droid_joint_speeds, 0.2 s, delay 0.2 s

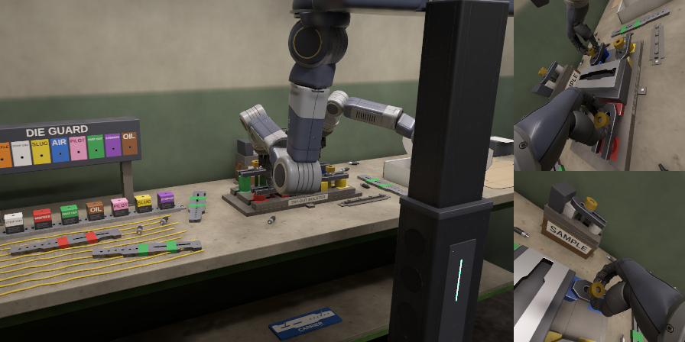R joints 27 32 -60 84 3 -72 42, 558 -117 113, -1 1 -100, 99 -11 -1, 22, tips 14 29 124, 24 67 125, 6 65 125, -10 41 58, -22 40 53. L joints 30 10 -36 95 31 -76 -43, 455 107 94, 0 0 -100, -65 76 0, 22, tips 16 -28 124, 24 -65 125, 5 -66 125, -9 -41 57, -21 -41 52. Torso joints 743. Base. Camera -778 804 518, 85 -45 -27, -46 -89 1

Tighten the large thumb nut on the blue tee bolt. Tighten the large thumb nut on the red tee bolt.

[-0.95, 0.42, 0.59, -0.86, -0.17, -0.99, 1.73, 0.92, 0.000, 0.000, 0.000, 0.000, 0.000, 0.000, 0.000, 0.000, 0.000, 0.000, 0.000, 0.000, 0.000, 0.000, 0.000, -0.36, 0.86, -0.19, -1.00, 0.84, -0.73, -1.61, 0.92, -0.008, 0.002, 0.003, 0.000, 0.000, 0.000, 0.000, 0.000, 0.000, 0.000, 0.000, 0.000, 0.000, 0.000, 0.000, 0.000, 0.000, 0.000, 0.00]
